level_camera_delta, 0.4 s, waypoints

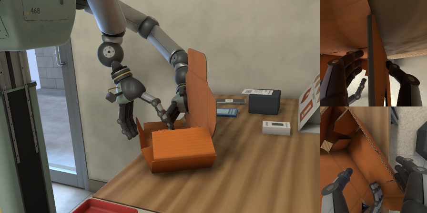R -52 294 830, 42 88 -22, -79 47 39, 103, tips 0 -61 145, 23 60 146, 0 60 147, -23 61 146. L 61 336 909, -9 54 -84, 97 -14 -19, 55, tips 0 37 145, 23 -32 147, 0 -36 146, -23 -36 146. Base. Camera 1135, -1 28 96, 100 5 0

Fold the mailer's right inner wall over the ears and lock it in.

R516499502500500500501t500499500i500501500m500500500r500499500 L493517504503502499485t500489498i500489502m500500500r500500500 B500500500
